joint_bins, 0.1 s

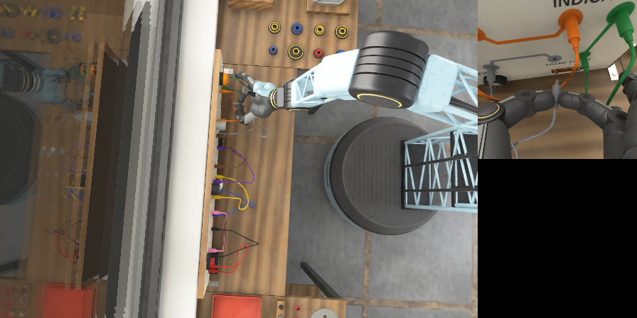R joints 12 69 -5 104 -15 -32 106, 789 -192 107, 62 -8 -78, -21 -98 -6, 4, tips 0 -16 159, 30 94 177, 0 11 162, -30 94 176. Torso joints 812. Base. Camera 792 120 1467, 0 -9 -100, -100 -3 1

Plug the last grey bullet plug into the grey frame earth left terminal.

128 130 128 124 128 131 129 0 128 128 128 128 128 128 128 128 128 128 128 128 128 128 128 128
